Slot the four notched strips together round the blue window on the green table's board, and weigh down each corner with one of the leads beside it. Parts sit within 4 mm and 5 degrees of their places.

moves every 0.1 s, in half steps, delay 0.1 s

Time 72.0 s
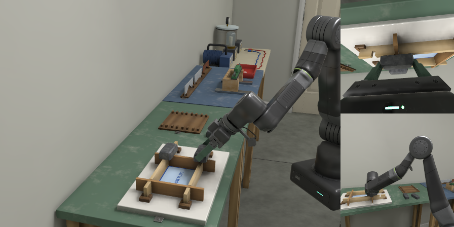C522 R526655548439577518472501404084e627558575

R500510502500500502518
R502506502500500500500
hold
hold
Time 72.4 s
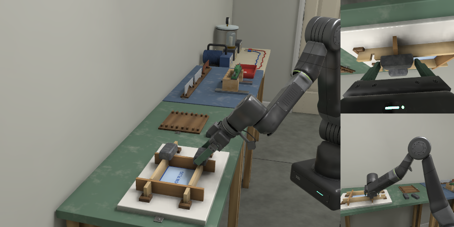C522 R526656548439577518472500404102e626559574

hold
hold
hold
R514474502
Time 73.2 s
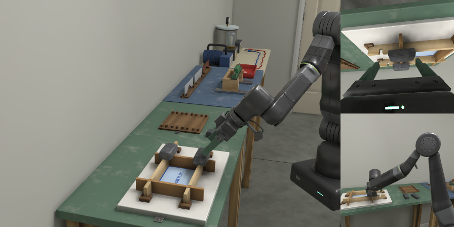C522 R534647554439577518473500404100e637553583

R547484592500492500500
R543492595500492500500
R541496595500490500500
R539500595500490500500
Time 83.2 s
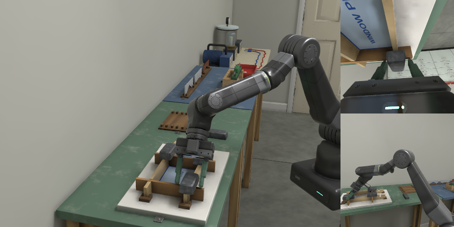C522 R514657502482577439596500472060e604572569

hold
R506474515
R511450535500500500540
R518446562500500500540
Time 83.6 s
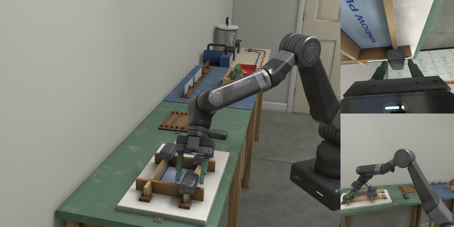C522 R515652506482577439596500472060e607569572

R525458583500500500540
R527470597500500500540
R530482603500502500540
R530490605500502500533
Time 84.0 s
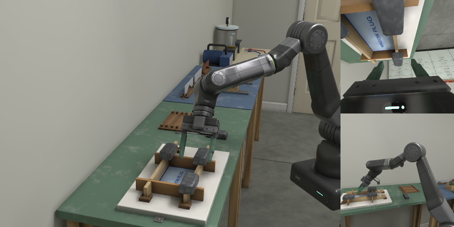C522 R521645526482577439596500471098e615561583

R530494603
R528498603
R530502603500502500500
R530502603
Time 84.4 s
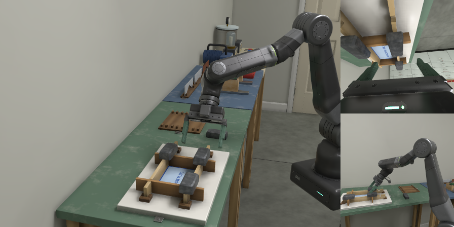C522 R528645549481577439596500470110e622556593

R530500603
R530502603
R530502603500502500500
R530502603
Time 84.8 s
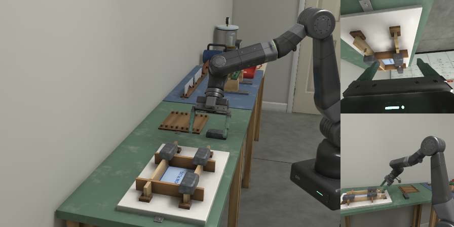C522 R534646572480576439595500470110e627554602

R530500603
R530502603502502498500
R530502603
R530502603
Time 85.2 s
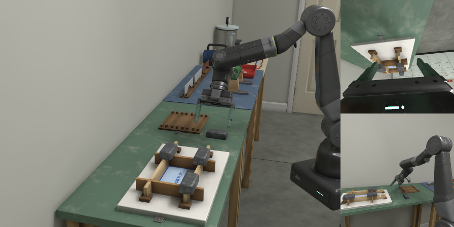C522 R541646595480577439595500468110e630553609

R530502603500502500500
R530504601
R530506601
R530512601
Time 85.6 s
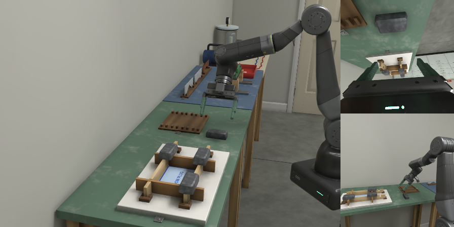C522 R547647618479576439595500467110e630553616

R526518593
R518526566
R509532535
R503526510
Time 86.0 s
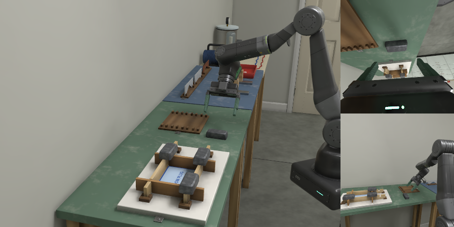C522 R551653634479576439595500468110e627556624

R502514498
R501504494
hold
hold
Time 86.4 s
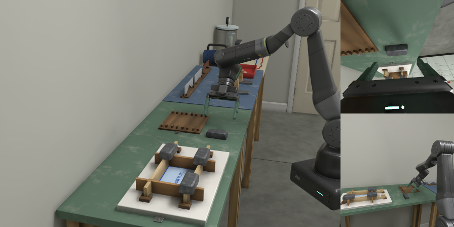C522 R551655633479576439595500467110e626556624

hold
hold
hold
R501500496
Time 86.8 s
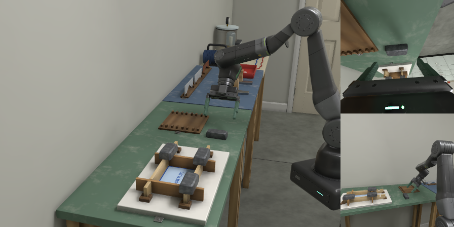C522 R551655633479576439595500467110e626556624

hold
hold
hold
R498524486
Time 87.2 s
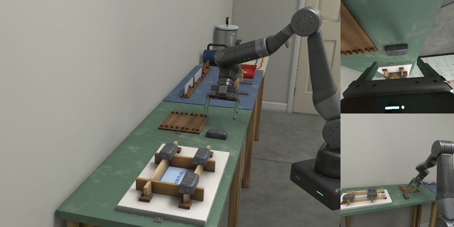C522 R551655633479576439595500467110e626556624

R494548473500502502500
R491558467
R491554469
R492542477
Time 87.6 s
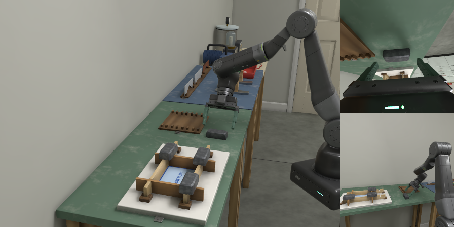C522 R549667627478576439594500467110e620558624

R495528483500500500460
R498516490500500500460
R501508494500500500460
R502502498500500500460
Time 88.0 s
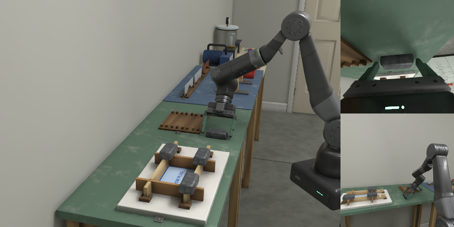C522 R548671625478576439594500467084e617560624

R502500498500500500460
R502500498500500500490
R502500498500500500490
R502500498500500500490
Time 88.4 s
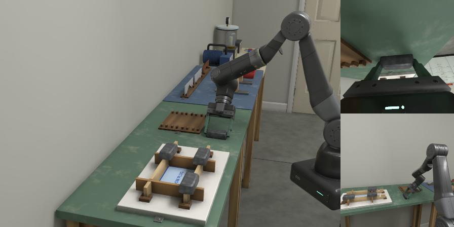C522 R548671625478576439594500467084e617560624

hold
hold
hold
hold
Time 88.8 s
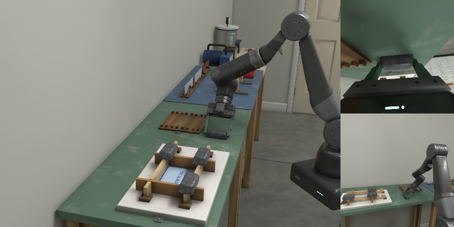C522 R548671625478576439594500467084e617560624

R499474496
R496446488
R484426464500504502500
R473420441500510502500
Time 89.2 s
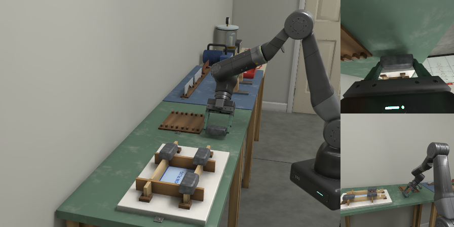C522 R546663621478577440594500466084e622557620

R462430427500516500500
R457446420498522500500
R455460418498530502500
R455464418498534502500
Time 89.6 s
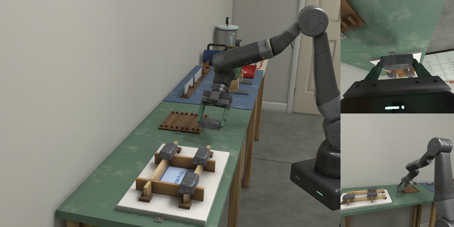C522 R536652603468577445587500450084e629553611

R455466418498536500500
R455468418500536500500
R455470418500536502500
R455470420498536502500
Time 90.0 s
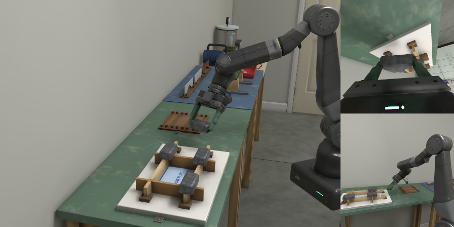C522 R525646585454577456570500428084e632552602

R456470422498536502500
R456472422500536502500
R458472424500534502500
R460470425498532502500
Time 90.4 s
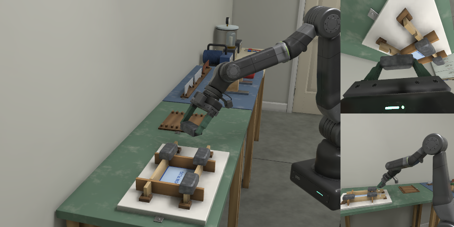C522 R515642568444577470548500412084e630553594

R460470427498532502500
R458472425498534502500
R456472422499534504500
R457470420501534504500
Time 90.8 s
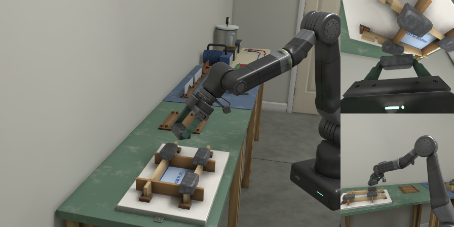C522 R505637551438577485523500403084e624557584

R459470419500536502500
R457472420498536502500
R457482420498536502500
R457490420498534502500
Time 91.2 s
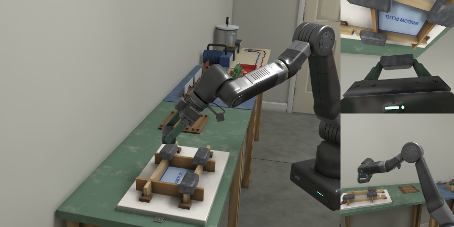C522 R495633532436577504495501400084e613566569

R459506419498532502500
R462524423498528502500
R468552436500518502500
R479570457500510502500
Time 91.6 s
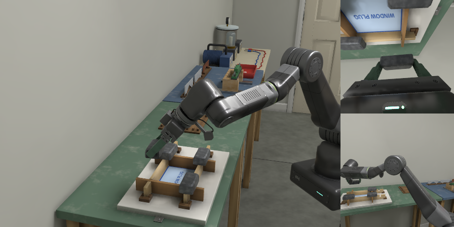C522 R486640515438577517475501403084e601584553

R491564479498506502500
R499546494
R502524502
R503508504
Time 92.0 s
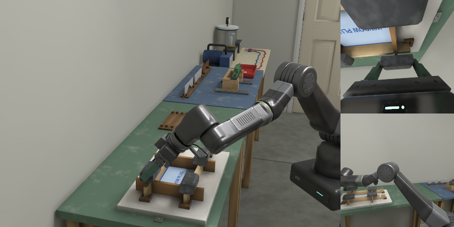C522 R485653512438576518472500404084e598590549

R503498504
hold
hold
R502492502
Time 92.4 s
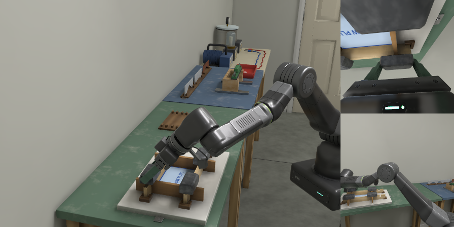C522 R485654512438577518472500404084e598590549

R502494502
R503500504500500502500
R503504506
R501506504500500502500
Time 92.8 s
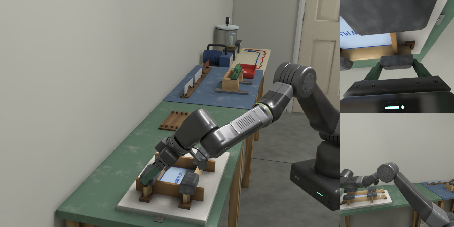C522 R485655513438576518472500404084e598591549

R500508502500500502518
hold
hold
hold
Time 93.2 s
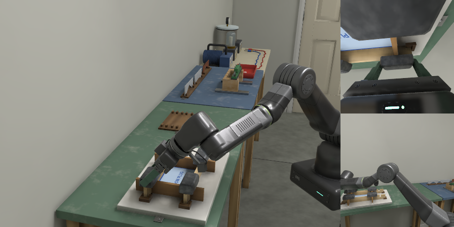C522 R484656513437576518472500404101e597591549

R502502502
hold
hold
hold
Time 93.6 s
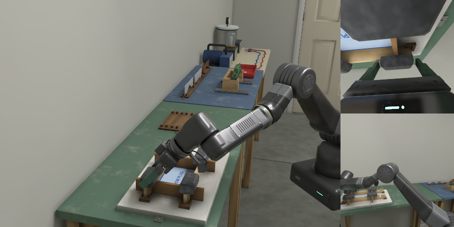C522 R484657513437576518472500404102e597591549

hold
hold
R501498504
R501498506
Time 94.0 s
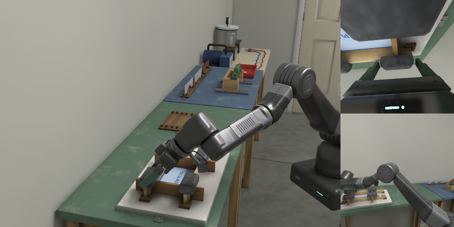C522 R484657513437576518472500404102e597591549

hold
hold
hold
R516474498
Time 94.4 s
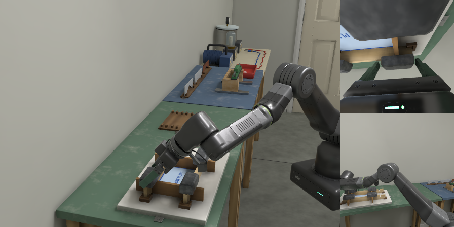C522 R484657513437576518472500404102e597591549

R532446495500500500508
R548422499
R557414505
R566414518
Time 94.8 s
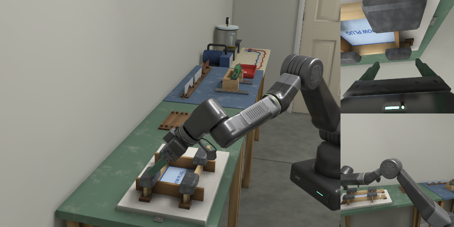C522 R494642513437576518472500404110e606581552

R567422528
R559438529
R546456523
R527474516
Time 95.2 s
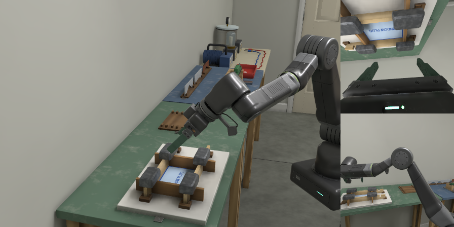C522 R507628518437576518472500404110e617569560

R514486510
hold
hold
hold
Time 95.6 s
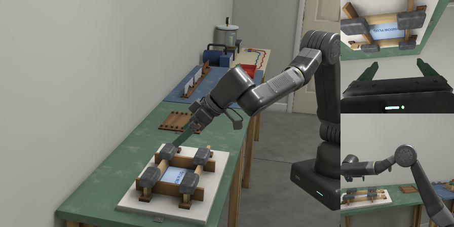C522 R508627519437576518472500404110e619567561

R503504530
R505510562
R505514588500502500500
R505520600
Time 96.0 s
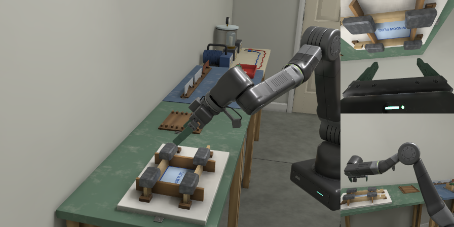C522 R509629531437576519471500404110e621563567

R502528607498502500500
R499532601
R493536576500502500500
R489536548
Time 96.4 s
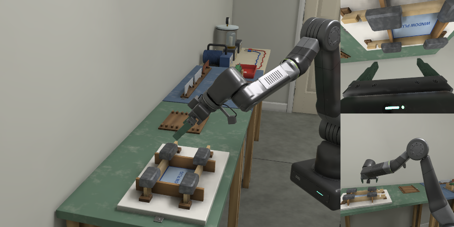C522 R508636551438576519470499405110e622559576

R490526524
R495512509
R498504502
R500500500
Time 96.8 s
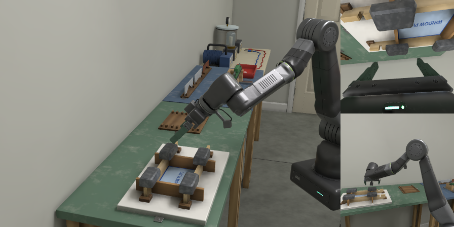C522 R506640554438576519470500405110e620560577

R502498500
hold
hold
hold
